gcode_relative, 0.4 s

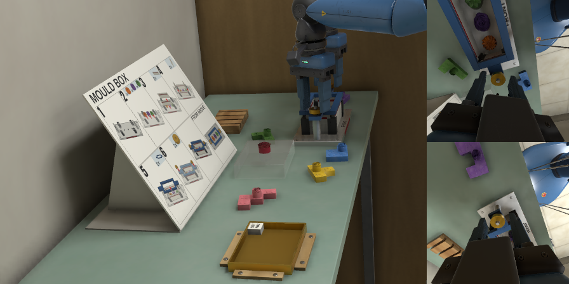R 375 -223 94, 0 0 -100, -88 48 0, 46. L 416 -12 95, 0 0 -100, -78 63 0, 46. Base. Camera 448 1576 565, 13 -94 -32, -99 -10 -10

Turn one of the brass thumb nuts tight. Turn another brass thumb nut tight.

T1 G91 G1 X-19.5 Y-34.0 Z38.1
T2 G91 G1 X-18.5 Y34.1 Z37.9
